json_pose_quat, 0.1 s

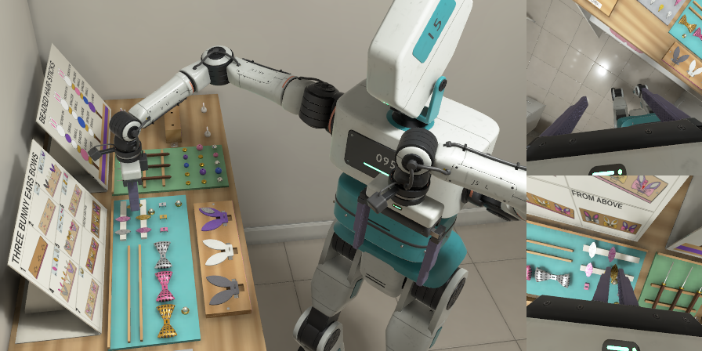R 366 -600 60, 0 -1 -100, -59 -81 1, 17. L 347 136 358, 0 0 -100, 0 -100 0, 128. Base. Camera 1140 437 1235, -60 -47 -65, -64 77 4
{"right": {"position": [0.366, -0.600, 0.060], "rotation": [0.004, 0.951, -0.310, 0.002], "gripper": 0.017}, "left": {"position": [0.347, 0.136, 0.358], "rotation": [0.000, 1.000, 0.000, 0.000], "gripper": 0.128}, "base": [0.000, 0.000, 0.000]}

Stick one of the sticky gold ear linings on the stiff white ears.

{"right": {"position": [0.362, -0.547, 0.060], "rotation": [-0.001, 0.962, -0.272, 0.002], "gripper": 0.000}}
